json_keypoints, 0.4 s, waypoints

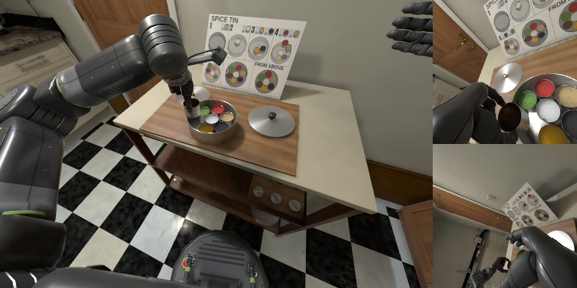R 444 -279 380, -8 99 12, 96 10 -27, 96, tips 15 -12 123, 21 106 124, 4 106 125, -13 107 122, -28 104 102. L 522 151 136, 0 0 -100, -96 -27 0, 31, tips 15 -14 124, 15 -75 125, 6 -45 63, -10 -42 56, -22 -42 51. Camera 140 8 429, 60 9 -79, 12 -99 -2
{"right": {"points": [452.9, -397.4, 366.1, 388.5, -284.6, 395.9, 499.4, -272.5, 364.0], "thumb": [14.9, -12.0, 123.1], "index": [21.1, 105.6, 124.2], "middle": [3.9, 106.3, 125.3], "ring": [-12.5, 106.7, 121.6], "little": [-28.1, 104.4, 102.2]}, "left": {"points": [521.5, 150.8, 256.0, 497.2, 144.4, 135.9, 546.2, 157.9, 136.1], "thumb": [14.6, -14.0, 124.3], "index": [14.9, -75.1, 125.4], "middle": [6.3, -44.7, 62.6], "ring": [-10.3, -42.2, 56.1], "little": [-21.8, -41.6, 50.7]}}

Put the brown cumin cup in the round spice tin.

{"right": {"points": [452.5, -396.4, 366.8, 388.0, -283.6, 396.2, 499.0, -271.5, 364.5]}, "left": {"points": [520.6, 141.8, 255.0, 503.6, 137.0, 135.0, 537.8, 147.2, 135.0], "thumb": [15.1, -26.6, 123.5], "index": [16.2, -63.1, 123.4], "middle": [6.4, -44.7, 62.5], "ring": [-10.5, -42.4, 55.8], "little": [-21.4, -41.6, 50.6]}}
